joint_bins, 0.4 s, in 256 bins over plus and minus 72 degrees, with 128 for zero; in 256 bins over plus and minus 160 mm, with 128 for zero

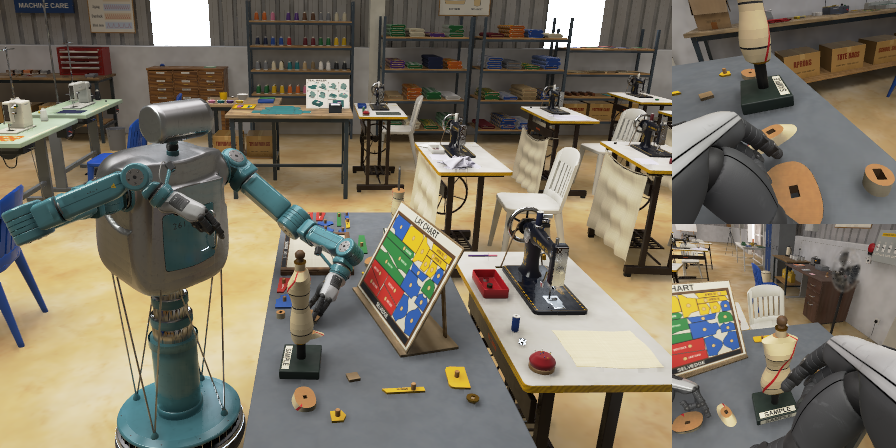R joints 104 70 -69 121 90 -63 67, 489 -198 335, 1 58 -82, 100 0 1, 41, tips 15 8 125, 15 85 126, 6 43 74. L joints 61 13 -34 47 82 -75 -28, 580 80 21, -42 -40 -81, -68 73 -1, 62, tips 15 5 124, 15 -99 125, 7 -43 74. Torso joints 262. Base. Camera 1617 -1111 854, -59 74 -33, 78 62 1

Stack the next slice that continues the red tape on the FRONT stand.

128 128 128 128 128 128 128 108 128 128 128 128 128 128 128 128 128 128 127 128 126 128 129 127 145 128 124 128 128 132 128 128 128 128 128 128 128 128
